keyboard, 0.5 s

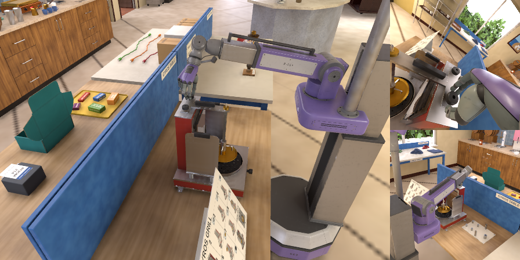R -24 602 1104, 0 100 0, -46 0 -89, 33, tips 15 23 122, 24 71 123, 6 72 123, -9 31 78, -18 32 70. Base. Camera 1021, 0 59 81, 100 1 0

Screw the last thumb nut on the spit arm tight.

> e4 x22 thumb 0 5 -1 index 0 -6 -1 middle 0 -5 -1
